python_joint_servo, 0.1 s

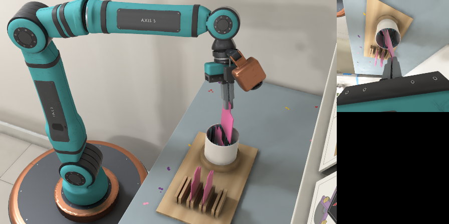R joints -38 -10 98 -24 83 69, 527 253 1100, 38 -22 -90, 50 86 0, 2. Camera 1081 -457 1869, -56 49 -67, 66 75 0
arm.servo_j([-0.668, -0.179, 1.705, -0.419, 1.448, 1.212])
arm.gripper.move(0.002)

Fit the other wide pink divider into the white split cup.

arm.servo_j([-0.667, -0.180, 1.729, -0.419, 1.427, 1.221])
arm.gripper.move(0.000)
